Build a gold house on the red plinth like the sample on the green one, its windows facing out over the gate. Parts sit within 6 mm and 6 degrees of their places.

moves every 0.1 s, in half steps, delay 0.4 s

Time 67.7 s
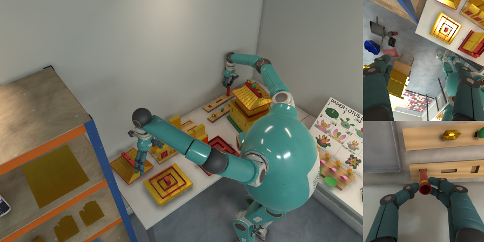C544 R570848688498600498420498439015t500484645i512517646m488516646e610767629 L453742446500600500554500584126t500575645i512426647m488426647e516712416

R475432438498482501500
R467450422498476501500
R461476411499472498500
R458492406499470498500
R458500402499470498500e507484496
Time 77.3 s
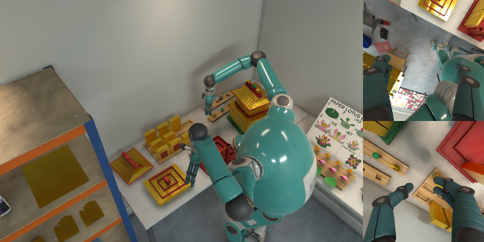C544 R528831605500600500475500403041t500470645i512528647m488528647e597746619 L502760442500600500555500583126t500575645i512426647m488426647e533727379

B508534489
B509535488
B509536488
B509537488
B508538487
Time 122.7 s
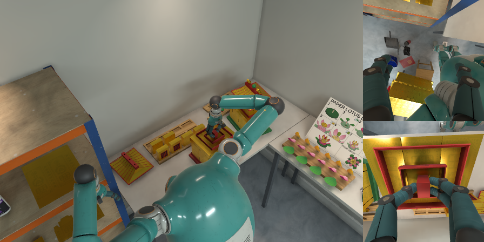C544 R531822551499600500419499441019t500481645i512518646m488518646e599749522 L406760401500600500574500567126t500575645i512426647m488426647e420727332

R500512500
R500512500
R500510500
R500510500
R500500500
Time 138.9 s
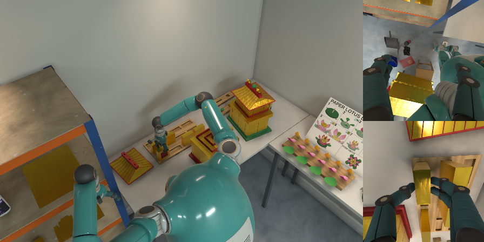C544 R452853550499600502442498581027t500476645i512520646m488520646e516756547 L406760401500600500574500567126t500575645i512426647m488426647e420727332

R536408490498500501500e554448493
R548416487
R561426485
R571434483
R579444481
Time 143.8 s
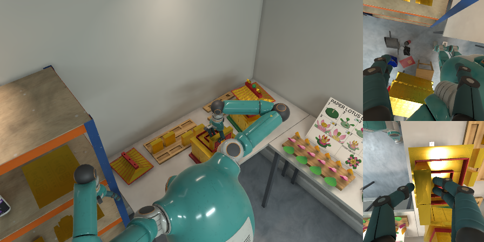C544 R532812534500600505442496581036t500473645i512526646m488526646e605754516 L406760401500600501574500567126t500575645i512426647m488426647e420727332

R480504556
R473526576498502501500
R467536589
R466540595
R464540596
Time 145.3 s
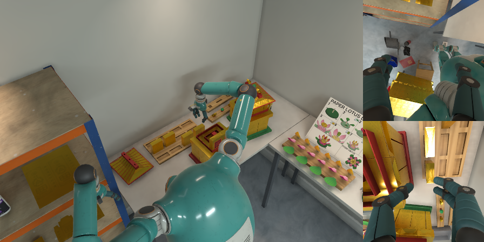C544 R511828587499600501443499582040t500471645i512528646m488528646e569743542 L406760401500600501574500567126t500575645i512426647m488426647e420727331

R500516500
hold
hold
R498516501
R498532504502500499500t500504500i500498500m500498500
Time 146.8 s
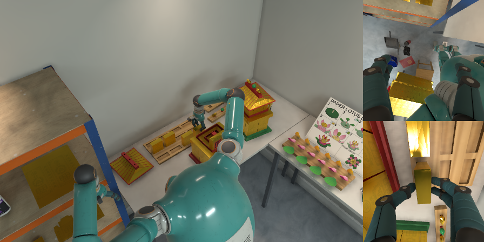C544 R509854591499600502443498582028t500477645i512522646m488522646e556754548 L406760401500600500574500567126t500575645i512426647m488426647e420727332

R502434496i500494498m500494498
R501414495500496500500t500508498i500494499m500494499e526464485
R503402493498492501500m500494499e528458481
R508400490498488501500
R514402485499482498500
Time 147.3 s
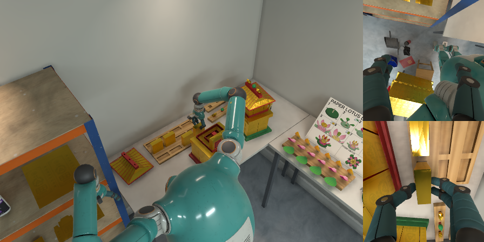C544 R510848591499600502442498581025t500478645i512520646m488520646e558752548 L406760401500600500574500567126t500575645i512426647m488426647e420727332

R519402482499476498500
R522418478499470498500
R523434477500466500500
R525452476500464500500
R525464476499464498500
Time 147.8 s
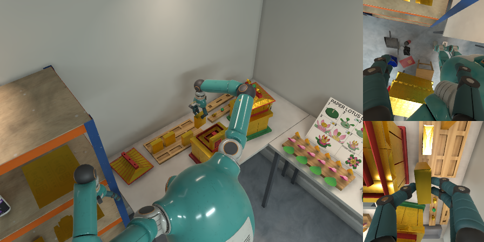C544 R512821589499600502433498574025t500479645i512521647m488521646e568743542 L406760401500600500574500567126t500575645i512426647m488426647e420727332

R526474477499464498500
R526482477499464498500
R525484476498464501500
R525484476498464501500
R525484476500464500500
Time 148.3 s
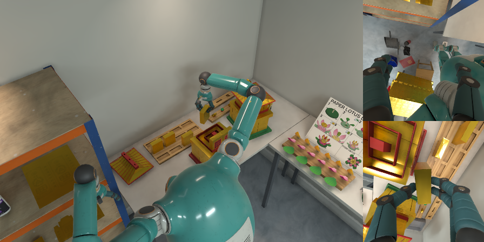C544 R519805582499600502412498548025t500479645i512521647m488521646e578741536 L406760401500600500574500567126t500575645i512426647m488426647e420727332

R525482476500464500500
R525482476499466498500
R524484478499466498500
R526484477500464500500
R525482476500464500500
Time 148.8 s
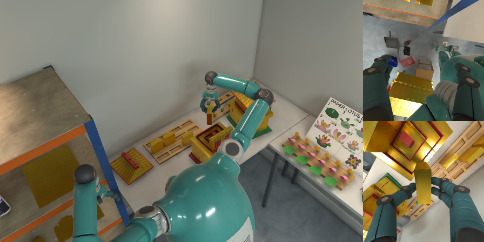C544 R527800576499600502401498515025t500479645i512521647m488521646e587743531 L406760401500600500574500567126t500575645i512426647m488426647e420727332

R525482476500464500500
R525484476500464500500
R526484477500464500500
R526486477500466500500e522518482
R523496479500468500500e518524487
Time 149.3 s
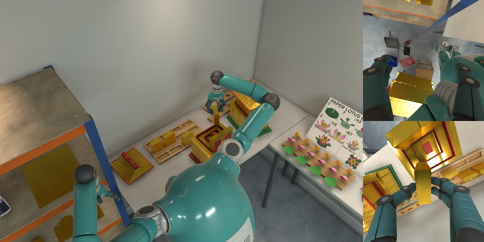C544 R534795569499600501402499481025t500479645i512521647m488521646e594746526 L406760401500600500574500567126t500575645i512426647m488426647e420727332

R519512482500470500500e519520484
R516538484499478498500e518514483
R510558489499486498500e518512483
R504558495e512510488
R502542499500498500500e506506494
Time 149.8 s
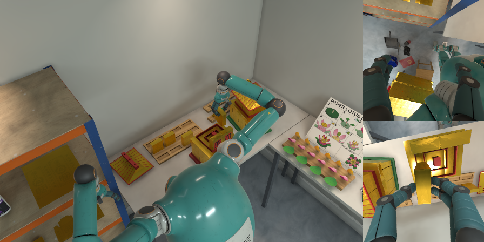C544 R541792563499600501413500450025t500479645i512521647m488521646e600751521 L406760401500600500574500567126t500575645i512426647m488426647e420727332

R502522499
R500506500
hold
hold
R505506497498500504500
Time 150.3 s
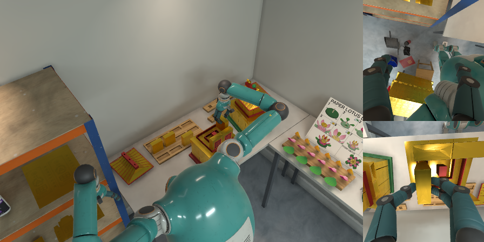C544 R543805561500600501419500442025t500479645i512521647m488521646e604754518 L406760401500600500574500567126t500575645i512426647m488426647e420727332

R511514496494500506500
R510518497
R503520498
R500522500
R499522498
R499520498t500507498i500493498m500493498
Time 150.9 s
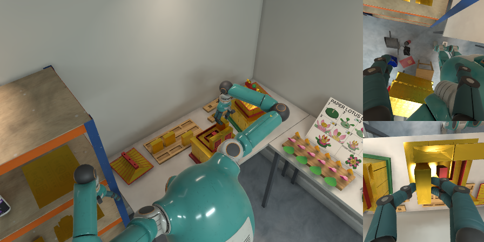C544 R544807561497600499419497442025t500479645i512521647m488521646e605755516 L406760401500600500574500567126t500575645i512426647m488426647e420727332

R499516498
hold
hold
hold
R500500500
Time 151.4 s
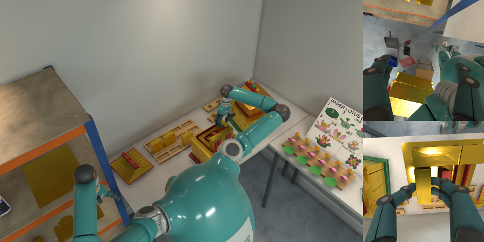C544 R544813560497600498419496442025t500479645i512521647m488521646e605755516 L406760401500600500574500567126t500575645i512426647m488426647e420727332

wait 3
Rt500506498i500494498m500495498
Rt500503499i500498499m500498499
Rt500499500i500501500m500501500
Rt500498500i500502500m500502500
Rt500497500i500503500m500503500
Rt500496500i500504500m500504500
hold
Ri500503500m500503500
Rt500499500i500502500
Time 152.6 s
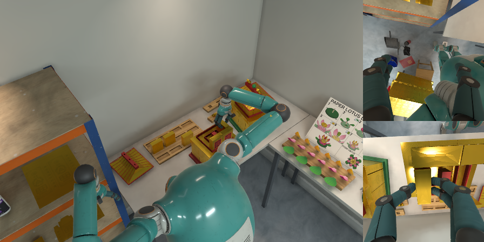C544 R544813560497600498419497442028t500477645i512522646m488522646e605755516 L406760401500600500574500567126t500575645i512426647m488426647e420727332

R501486502t500499500
R501466502t500497500i500502500m500503500
R497442507500504500500i500502500m500502500
R491428512500508500500
R485438521500516500500
R480462528499524498500
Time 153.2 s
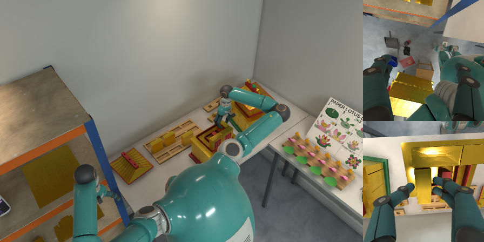C544 R544812560497600498419497442036t500473645i512526646m488526646e605755516 L406760401500600500574500567126t500575645i512426647m488426647e420727332

R473494537499530498500
R470520543499534498500
R468534545499536498500
R468540540502536499500
R465544535502536499500
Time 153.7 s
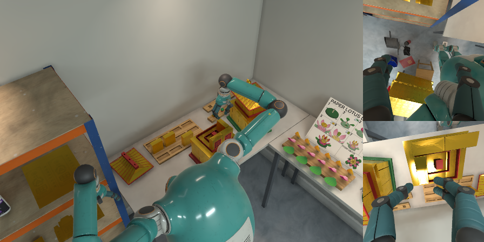C544 R541797565497600499412497452041t500470645i512528647m488528646e601751520 L406760401500600500574500567126t500575645i512426647m488426647e420727332

R464542529502536499500
R460542524502536499500
R459542517500536500500
R457544509500536500500e459488525
R456544505502536499500
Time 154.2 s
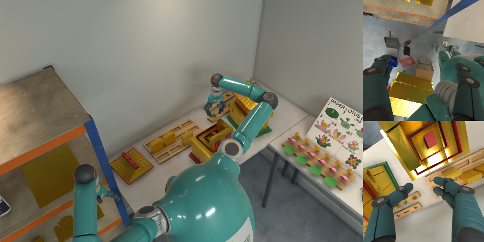C544 R532806576497600499401497484041t500470645i512528647m488528646e591746529 L406760401500600500574500567126t500575645i512426647m488426647e420727332

R452540501502536499500
R452544498500536500500
R452542498500536500500
R454542497500536500500
R453542495500536500500
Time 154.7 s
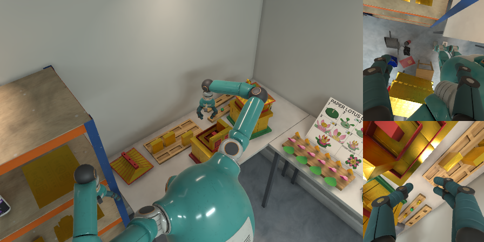C544 R520818580498600500402498518041t500470645i512528647m488528646e580743536 L406760401500600501574500567126t500575645i512426647m488426647e420727332

R452542498500536500500
R452542498502534499500
R454542497502534499500e445502517
R454542497501534502500
R455538499501534502500
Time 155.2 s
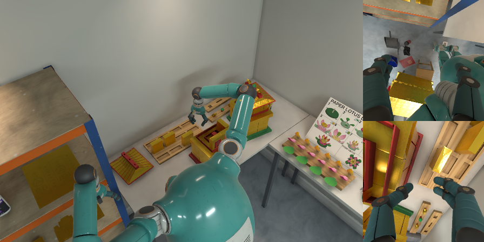C544 R507831579498600500414499551041t500470645i512528647m488528646e567744543 L406760401500600500574500567126t500575645i512426647m488426647e420727332

R464530498501528502500
R476522498500518500500
R488510500502510499500
hold
R499500498
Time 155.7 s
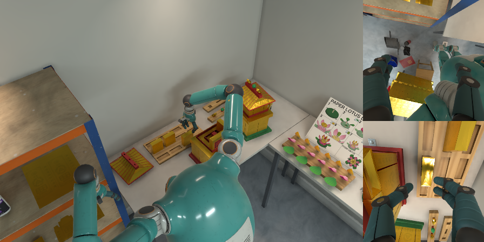C544 R494842578499600501435499576041t500470645i512528647m488528646e552746547 L406760401500600500574500567126t500575645i512426647m488426647e420727332

hold
R500502500t500502500i500499500m500499500
R500516500i500498500m500498500
R500532500t500501500i500499500m500499500
R500538500t500502500i500498500m500498500
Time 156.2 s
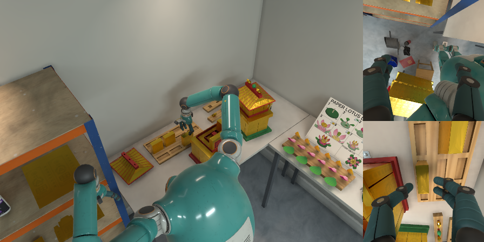C544 R490845577499600502443498582041t500470645i512528647m488528646e548747548 L406760401500600500574500567126t500575645i512426647m488426647e420727332

R500536500i500498500m500498500
R500526500t500504500i500495500m500496500
Rt500504500i500495500m500496500
R500502500t500504500i500495500m500496500
Rt500504500i500495500m500496500
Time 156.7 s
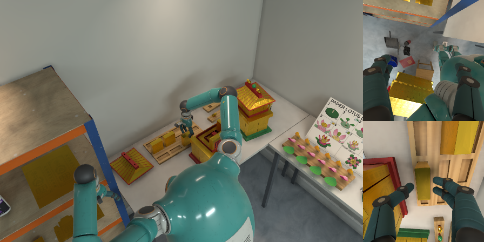C544 R490852577499600501442498582037t500472645i512527647m488526646e547750549 L406760401500600500574500567126t500575645i512426647m488426647e420727332

Rt500504500m500496500
R500498500t500501500i500499500m500499500
R500482500498498501500t500504499i500497499m500497499
R499462498t500508497i500494498m500495498e510478494
R501434497e519464489
R504410495500496500500t500509497i500493498m500494498e529458485
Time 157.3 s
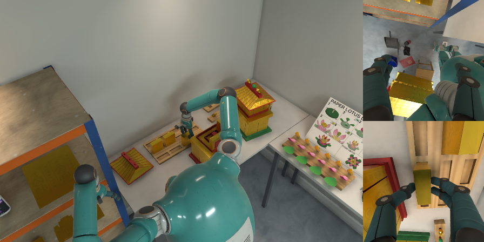C544 R490855577499600502442498582027t500477645i512521647m488521646e546752550 L406760401500600500574500567126t500575645i512426647m488426647e420727332

R505398492500492500500
R509394488499488498500
R511394484500478500500i500493498
R517404478497470499500
R520418474499466498500e539476479
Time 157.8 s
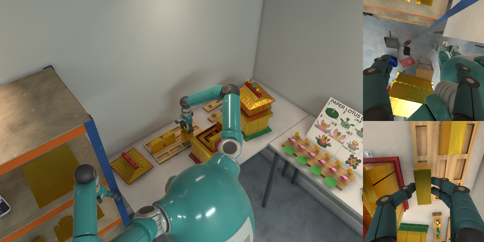C544 R490840577498600501441498580025t500478645i512520647m488521646e550745547 L406760401500600500574500567126t500575645i512426647m488426647e420727332

R521438473500464500500e535482481
R523460472499462498500
R523476472499462498500
R521480473500464500500
R521484473498464501500
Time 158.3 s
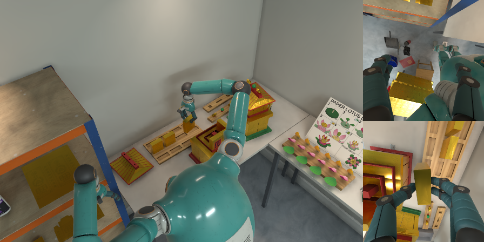C544 R495813572498600501424498565025t500478645i512520647m488520646e562737542 L406760401500600500574500567126t500575645i512426647m488426647e420727332

R522486471497462499500
R522486471499462498500
R523484472500462500500
R521486473500464500500
R521486473500464500500
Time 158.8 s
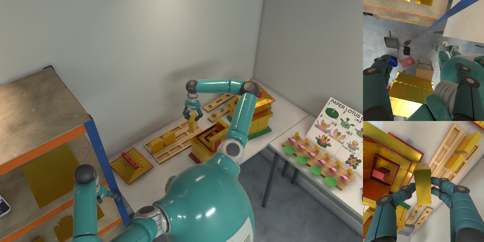C544 R501805565498600501406498534025t500478645i512520647m488520646e572737538 L406760401500600500574500567126t500575645i512426647m488426647e420727332

R521486473500462500500
R522486471498462501500
R522486471498462501500
R523486472500464500500
R521484473500464500500
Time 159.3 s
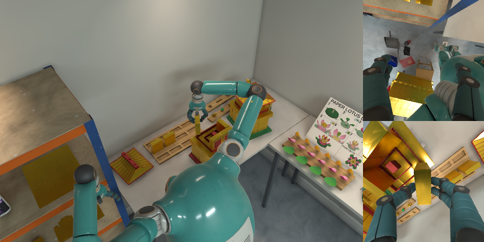C544 R507801557499600500400499499025t500478645i512520647m488520646e580739535 L406760401500600500574500567126t500575645i512426647m488426647e420727332

R521488473500464500500
R520494474499466498500
R517514478499470498500
R513538483498478501500
R508548490498488501500
